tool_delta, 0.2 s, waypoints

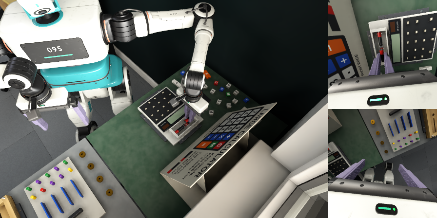R -359 650 348, 0 100 0, -99 0 -13, 128. L 84 842 469, 0 100 0, -66 0 75, 13. Base. Camera 905, -3 85 52, 100 3 0

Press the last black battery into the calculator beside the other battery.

L499499506500500500487 B500500500
